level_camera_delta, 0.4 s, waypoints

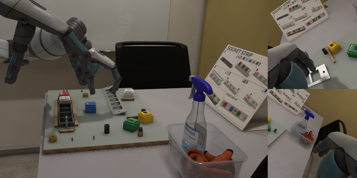R -173 172 599, 0 100 0, 97 0 24, 119, tips 21 -14 152, 30 130 154, 6 130 155. L -105 368 1113, 0 100 -1, -94 -1 -33, 60, tips 21 -17 153, 33 -98 155, 9 -98 155. Base. Camera 487, 1 31 95, 100 -5 0

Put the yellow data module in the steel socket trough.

R500500500500500500500t500500500i500500500 L655500442500484499501t500500500i500500500m500500500 B500500500
